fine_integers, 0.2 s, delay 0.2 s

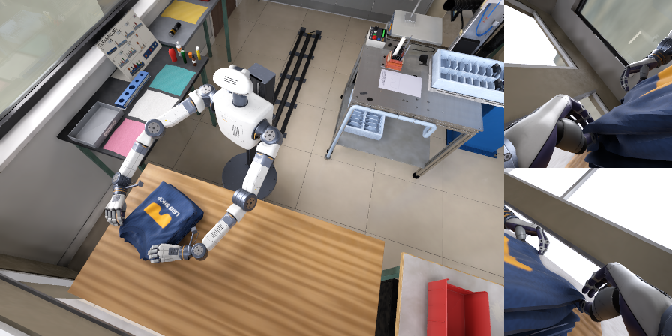R 842 -109 98, 57 57 -60, 41 43 80, 11, tips 15 34 125, 21 60 125, 4 60 125, -13 59 121, -28 61 110. L 828 125 95, 54 -60 -59, -39 44 -81, 12, tips 15 -33 124, 21 -61 125, 4 -61 125, -12 -59 121, -28 -62 109. Base. Camera 703 627 1333, -36 -31 -88, -64 77 -1
84159,-10935,9770,9573,23459,11783,1061,1515,3417,12452,2080,5963,12513,421,5993,12528,-1266,5887,12147,-2801,6061,10955,82776,12545,9496,-9036,23760,-12059,1245,1531,-3344,12444,2090,-6069,12529,371,-6110,12490,-1234,-5854,12099,-2802,-6170,10920,0,0,0

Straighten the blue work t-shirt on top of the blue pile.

84261,-10853,10093,9583,23447,11787,2645,1508,2532,12440,2094,6805,12524,421,6795,12540,-1266,6832,12149,-2703,7079,10957,82997,12555,9841,-9035,23759,-12058,2676,1525,-2525,12443,2089,-6841,12528,373,-6816,12503,-1245,-6853,12134,-2783,-7089,10910,2,-2,5
